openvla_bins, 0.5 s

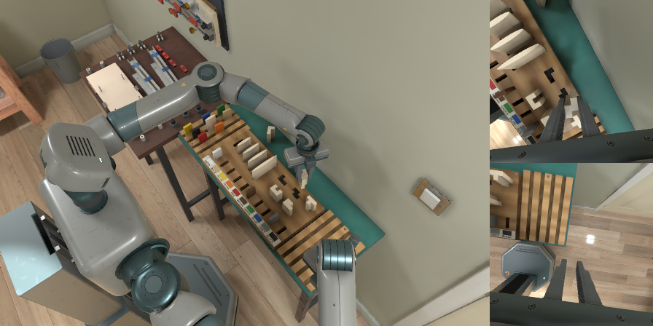R 206 333 998, 6 53 84, 59 66 -46, 21. L 199 45 1265, 7 53 85, 96 -25 8, 25. Base. Camera 1200, -6 -53 -84

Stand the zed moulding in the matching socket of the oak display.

128 128 128 128 128 128 41 117 143 137 123 99 83 0 128 128 128
